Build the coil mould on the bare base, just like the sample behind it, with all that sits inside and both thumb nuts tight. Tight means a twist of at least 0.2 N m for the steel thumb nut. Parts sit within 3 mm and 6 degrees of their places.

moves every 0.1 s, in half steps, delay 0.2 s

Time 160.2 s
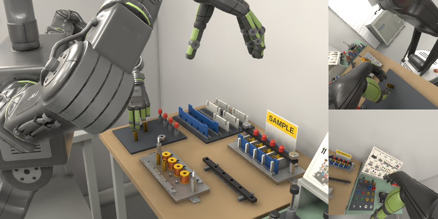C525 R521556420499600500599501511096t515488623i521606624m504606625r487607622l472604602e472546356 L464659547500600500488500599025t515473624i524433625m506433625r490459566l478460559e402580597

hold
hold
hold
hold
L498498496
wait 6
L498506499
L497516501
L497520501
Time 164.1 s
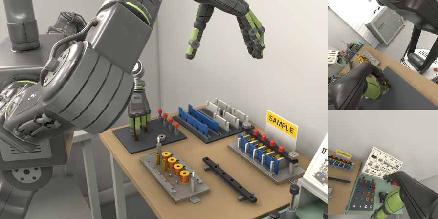C525 R521556420499600500599501511096t515488623i521606624m504606625r487607622l472604602e472546356 L464666547500600500488500599005t515464624i524445626m506443625r490459561l479460555e404582597

L513444470
L525448445499500502500
L538462425
L545476413
L548486407e591546496
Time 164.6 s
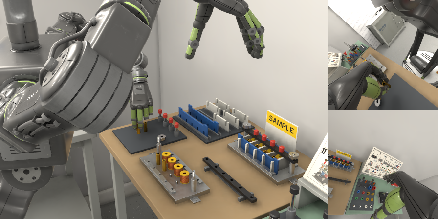C525 R521556420499600500599501511096t515488623i521606624m504606625r487607622l472604602e472546356 L467655541500600500488500599005t515464624i524445626m506443625r490459561l479460555e405582597

L546490406497500501500e600536487
L547490405e607536477
L547492405
L543494407
L543496412497500501500
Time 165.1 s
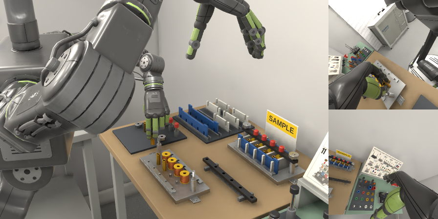C525 R521556420499600500599501511096t515488623i521606624m504606625r487607622l472604602e472546356 L482651513499600499488501599005t515464624i524445626m506443625r490459561l479460555e431594595

L541502420
L535510430
L522522450
L512532472
L504530489t500496499m500501500
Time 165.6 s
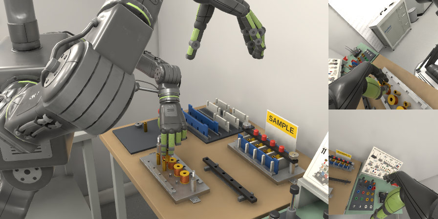C525 R521556420499600500599501511096t515488623i521606624m504606625r487607622l472604602e472546356 L494652491498600498488501599005t515464624i524445626m506443625r490459561l479460555e455602582

L499520497
hold
L497502501
hold
hold
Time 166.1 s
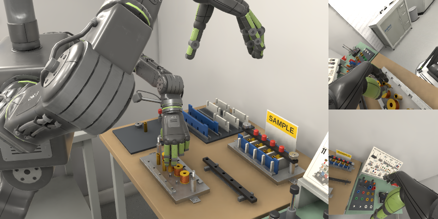C525 R521556420499600500599501511096t515488623i521606624m504606625r487607622l472604602e472546356 L495658489499600498488502599006t515464624i524445626m506443625r490459561l479460555e458606579

hold
hold
L499496502
L498496503
hold
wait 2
